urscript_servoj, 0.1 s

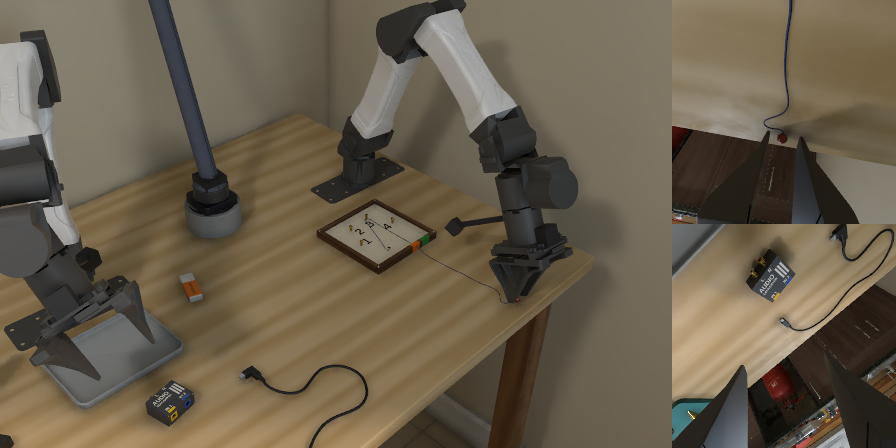R joints -24 -21 126 44 66 5, 324 -335 129, 59 19 -78, 24 89 40, 75. L joints 6 24 102 27 89 6, 492 244 15, 45 -7 -89, 3 100 -6, 28. Camera 1001 -579 792, -62 54 -57, 66 76 0
servoj([-0.4137, -0.3726, 2.2009, 0.7728, 1.1471, 0.0882]) # right
rq_move(0) # right
servoj([0.1122, 0.4218, 1.7721, 0.4707, 1.5526, 0.0994]) # left
rq_move(161) # left

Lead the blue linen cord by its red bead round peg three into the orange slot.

sync()
